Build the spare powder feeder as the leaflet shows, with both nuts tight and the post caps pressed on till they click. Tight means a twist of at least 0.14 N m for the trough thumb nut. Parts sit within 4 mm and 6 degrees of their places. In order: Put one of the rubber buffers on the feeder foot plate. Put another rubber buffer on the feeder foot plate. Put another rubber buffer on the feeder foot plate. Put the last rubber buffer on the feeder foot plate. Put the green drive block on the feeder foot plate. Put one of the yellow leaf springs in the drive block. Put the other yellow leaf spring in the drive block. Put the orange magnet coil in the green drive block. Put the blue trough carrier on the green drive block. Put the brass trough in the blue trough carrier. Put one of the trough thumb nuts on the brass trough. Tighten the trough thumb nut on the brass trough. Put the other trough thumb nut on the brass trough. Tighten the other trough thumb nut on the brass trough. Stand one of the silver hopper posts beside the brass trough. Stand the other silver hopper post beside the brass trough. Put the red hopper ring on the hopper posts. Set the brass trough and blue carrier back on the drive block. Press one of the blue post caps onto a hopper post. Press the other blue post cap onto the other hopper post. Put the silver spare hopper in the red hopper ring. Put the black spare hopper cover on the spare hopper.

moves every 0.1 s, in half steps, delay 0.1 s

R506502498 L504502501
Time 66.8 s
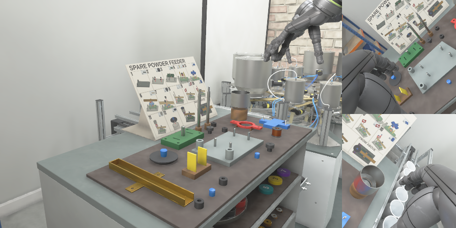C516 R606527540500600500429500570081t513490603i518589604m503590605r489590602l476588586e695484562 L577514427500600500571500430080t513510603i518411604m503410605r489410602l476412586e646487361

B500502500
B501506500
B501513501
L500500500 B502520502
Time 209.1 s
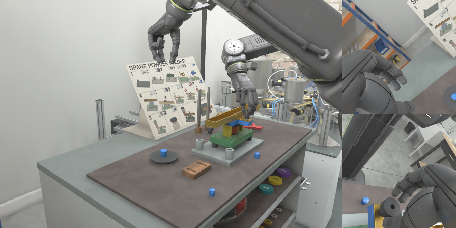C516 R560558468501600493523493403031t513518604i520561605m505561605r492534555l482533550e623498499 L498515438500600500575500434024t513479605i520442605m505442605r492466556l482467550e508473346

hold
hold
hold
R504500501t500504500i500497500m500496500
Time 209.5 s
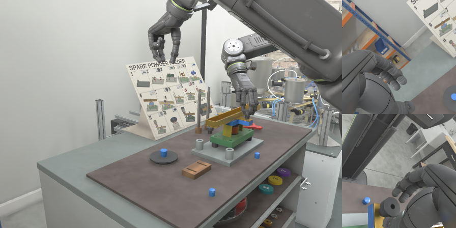C516 R560558469501600494523494403031t513518604i520561605m505561605r492534555l482533550e622497498 L498515438500600500575500434024t513479605i520442605m505442605r492466556l482467550e508473346

R506504505i500491500
Rt500504500i500496500m500496500
R505502503500506500500t500498500i499496500m500496500
R502502501500542500500i499501500m500496500
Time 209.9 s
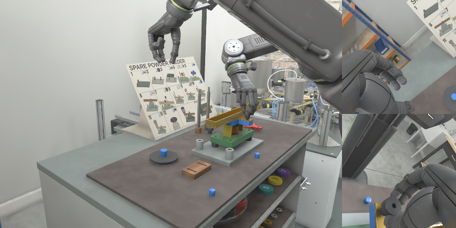C516 R560558469501600494523494403024t512520604i520557605m505556605r492534555l482533550e623498499 L498515438500600500575500434024t513479605i520442605m505442605r492466556l482467550e508473346

R502502501500584500500t501501500i499500500m501500500
R502500501500616500500t501512498i499495499m500497499r500500499l501500499e606518521
R505498503500630500500t502522494i499489497m500492496r500500497l501500498
R504498501500636500500t503528489i498485495m499487494
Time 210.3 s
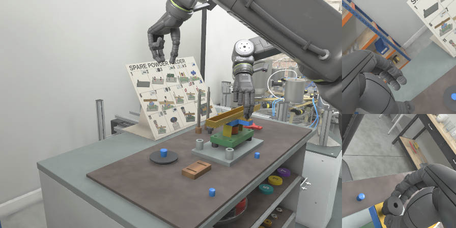C516 R561559470499600495470495405020t511523604i520557605m505555605r492534554l482533549e637499501 L498515438500600500575500434024t513479605i520442605m505442605r492466556l482467550e508473346

R504498501501636502500i498485495l500500498e601486496
R503496497499628502500t505525490i498483495m499487495r500500498l500500498e581480491
R501496498499618504500r500500498
R503496495497608503500r500500498l500500498e532474489
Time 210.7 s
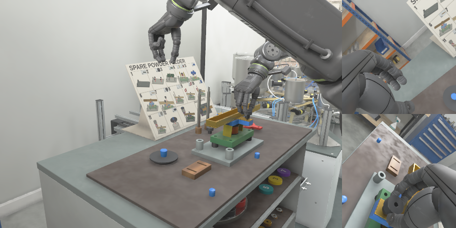C516 R561559470497600498414496449017t511525604i521556605m504553604r492534552l482533546e651496500 L498515438500600500575500434024t513479605i520442605m505442605r492466556l482467550e508473346

R502498493499606502500t506526489r500500498e516506499
R502498493499606502500e500532508
R501496496501616504500i496484494r500500498l500501498
R499494498502622506500
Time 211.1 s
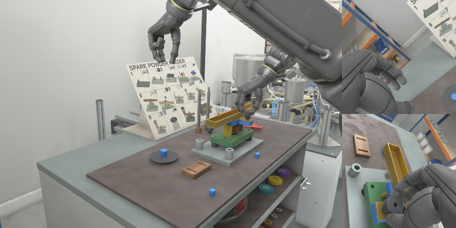C516 R561559470497600499400497498017t511524604i521555605m504553604r492534550l482533545e653496500 L498515438500600500575500434024t513479605i520442605m505442605r492466556l482467550e508473346

R498494499504596505500
Rt506526489m500490495r500501499l500501499
R499496498503522503500
hold
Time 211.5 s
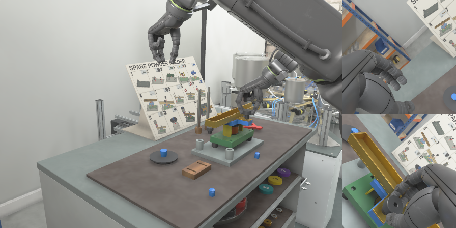C516 R561559470495600503411494546017t512524604i520556605m504553604r492534548l482535543e644497501 L498515438500600500575500434024t513479605i520442605m505442605r492466556l482467550e508473346

hold
Ri498483494r499501499
R499498498500500500500
Rt503515495i499490497m501494497
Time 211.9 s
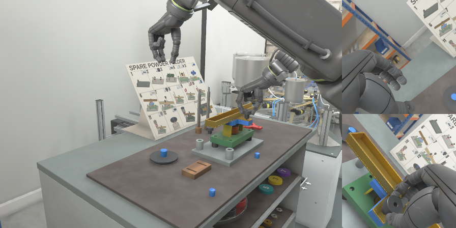C516 R561559470494600503412494546017t512524604i520556605m504552604r491535547l482535543e644497501 L498515438500600500575500434024t513479605i520442605m505442605r492466556l482467550e508473346

R499496498t500501500i499499500m500499500r501499501
R501494498t500499500i499501500m500501500
R502492499t500499500i499502500m499502500
R502492499500482500500t500499500i500502500m500502500
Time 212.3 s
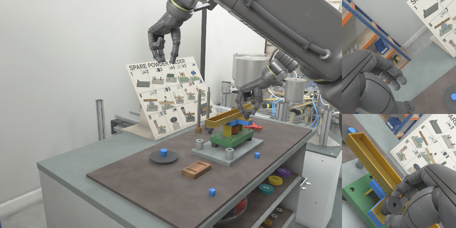C516 R561558470494600503412494546022t512522604i519558606m504554605r492534548l482535543e644497501 L498515438500600500575500434024t513479605i520442605m505442605r492466556l482467550e508473346

R501490498499442498500t500499500i500503500m500503500
R501492498499404498500t500496500i500504500m500505500r500500502l500500501e565502496
R502494499500384500500t501496500i500502500m501505500r499500503l500498504
R501494502499380502500t501497500l500499503
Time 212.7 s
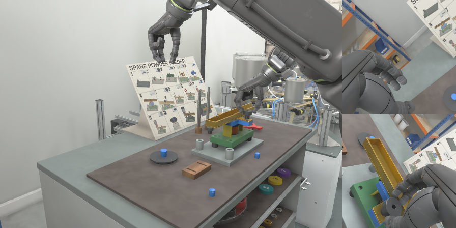C516 R561558469497600501400497506029t512518604i519561606m504559605r492534550l482535544e652497501 L498515438500600500575500434024t513479605i520442605m505442605r492466556l482467550e508473346

R496494501497382505500r499501504l501499504e510528505
R494494500497382505500r500500503l501499503
R493496498497378503500r500500503
R495498497497372503500l500499502
